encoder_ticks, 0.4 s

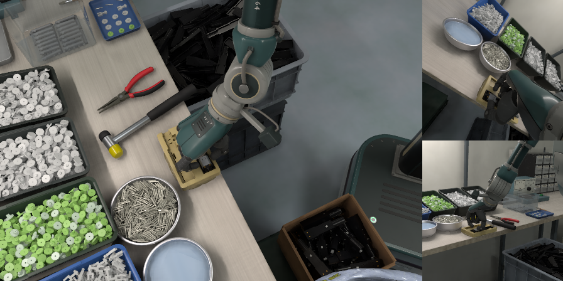R joints 3 104 -64 105 2 -25 132, 310 -569 24, 2 2 -100, 73 -68 0, 13, tips 17 27 106, 17 67 108, 6 44 72, -10 41 62, -22 40 56. Torso joints 676. Camera 579 -418 737, -40 -20 -90, -34 94 -5
2082,3237,1317,3244,2069,1758,3548,13,17,27,106,17,67,108,6,44,72,-10,41,62,-22,40,56,676

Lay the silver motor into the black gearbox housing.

2124,3371,1284,3357,2096,1774,3564,13,17,27,106,17,67,108,6,44,73,-10,41,64,-21,40,58,676
